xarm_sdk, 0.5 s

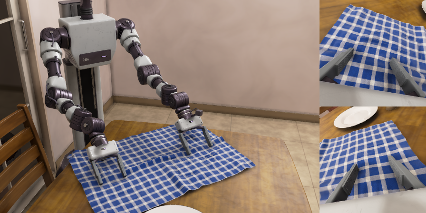R 845 -248 15, 82 -5 -57, -6 -100 0, 83. L 856 150 18, 73 -2 -68, -2 -100 0, 104. Camera 1791 -636 813, -76 48 -44, 53 85 0
right.set_servo_cartesian([845.1, -248.4, 15.2, -179.9, -55.1, -3.3])
right.set_gripper_position(678)
left.set_servo_cartesian([855.6, 150.2, 17.8, -180.0, -47.3, -1.3])
left.set_gripper_position(848)

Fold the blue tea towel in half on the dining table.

right.set_servo_cartesian([830.9, -250.7, 37.9, -176.3, -55.9, -8.8])
right.set_gripper_position(679)
left.set_servo_cartesian([841.3, 156.7, 40.5, -178.5, -48.7, -3.8])
left.set_gripper_position(767)
